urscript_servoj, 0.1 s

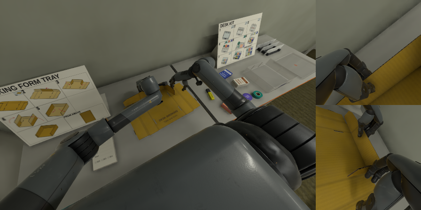R joints -9 47 6 113 68 -70 -33, 475 -373 58, 0 0 -100, 74 67 0, 52, tips 17 13 123, 27 81 125, 6 81 124, -16 81 121. L joints 50 -2 -71 70 6 -79 83, 554 -179 44, 7 1 -100, -100 0 -7, 0, tips 17 -38 123, 24 -52 124, 6 -53 123, -13 -53 121. Torso joints 727. Base. Head -28 58. Camera 110 -32 618, 47 -25 -85, -47 -88 0
servoj([-0.1555, 0.8158, 0.1083, 1.9716, 1.1903, -1.2199, -0.5841]) # right
rq_move(118) # right
set_thumb([0.017, 0.013, 0.123]) # right
set_index([0.027, 0.081, 0.125]) # right
set_middle([0.006, 0.081, 0.124]) # right
set_ring([-0.016, 0.081, 0.121]) # right
servoj([0.8785, -0.0266, -1.2409, 1.2274, 0.1035, -1.3717, 1.4430]) # left
rq_move(255) # left
set_thumb([0.017, -0.038, 0.123]) # left
set_index([0.024, -0.052, 0.124]) # left
set_middle([0.006, -0.053, 0.123]) # left
set_ring([-0.013, -0.053, 0.121]) # left
set_torso([0.727])
set_base([0.000, 0.000, 0.0000])
set_head([-0.4894, 1.0112])

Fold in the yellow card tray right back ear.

servoj([-0.1558, 0.8039, 0.0658, 2.0262, 1.1534, -1.2177, -0.5435]) # right
set_index([0.026, 0.081, 0.125]) # right
servoj([0.8790, -0.0304, -1.2443, 1.2171, 0.1020, -1.3682, 1.4475]) # left
set_thumb([0.023, -0.073, 0.104]) # left
set_index([0.022, -0.032, 0.114]) # left
set_middle([0.006, -0.044, 0.118]) # left
set_ring([-0.013, -0.048, 0.118]) # left
